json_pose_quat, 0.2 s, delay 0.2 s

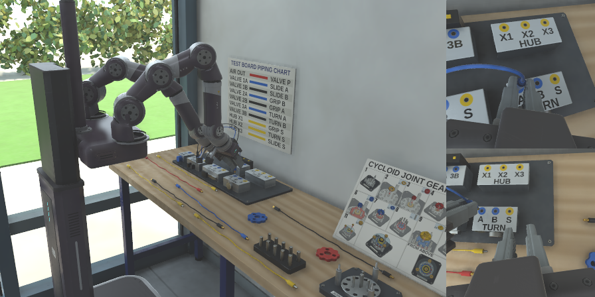R 482 -274 901, 63 12 -76, 19 -98 1, 19. L 547 -152 841, 62 -28 -73, -39 -92 3, 12. Base. Camera -550 -1593 1517, 56 77 -31, 81 -59 1
{"right": {"position": [0.482, -0.274, 0.901], "rotation": [0.030, -0.935, -0.090, -0.342], "gripper": 0.019}, "left": {"position": [0.547, -0.152, 0.841], "rotation": [0.084, 0.914, -0.180, 0.354], "gripper": 0.012}, "base": [0.000, 0.000, 0.000]}

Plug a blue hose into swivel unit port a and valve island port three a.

{"left": {"position": [0.545, -0.154, 0.822], "rotation": [0.074, 0.912, -0.184, 0.359], "gripper": 0.000}}
